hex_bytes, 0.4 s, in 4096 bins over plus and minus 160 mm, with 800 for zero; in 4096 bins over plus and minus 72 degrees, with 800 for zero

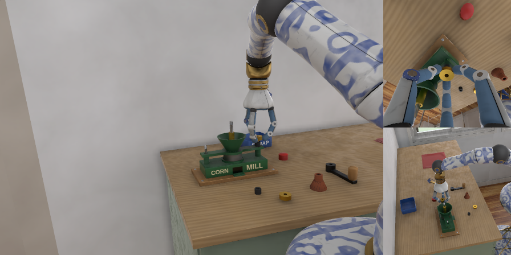R 189 259 890, -3 100 -1, 45 1 -89, 26, tips 0 -21 146, 17 11 147, -19 10 147. Base. Camera 369, -2 23 97, 100 8 0

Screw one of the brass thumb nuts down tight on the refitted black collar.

8007FE7DE8027F725DC3C8007D180082281A7FF7E281B7FF800800800
